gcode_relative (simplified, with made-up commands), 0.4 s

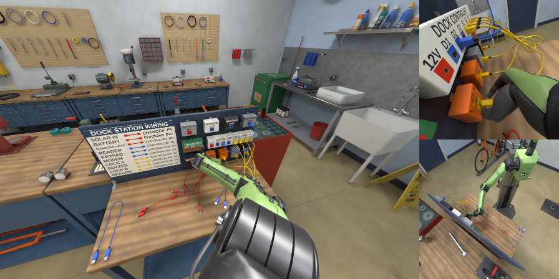R 413 -659 97, 52 -52 -68, -83 -50 -25, 15, tips 15 26 124, 15 68 125, 6 44 74, -10 40 66. Base. Head -60 36. Camera 95 -76 750, 41 -70 -58, -86 -50 0

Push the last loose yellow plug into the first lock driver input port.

G91 G1 X-8.3 Y6.7 Z-2.0 A-2.1 B0.2 C5.8 S12.3
M100 (thumb) -0.1 2.0 0.0
M100 (index) 0.2 -3.0 0.0
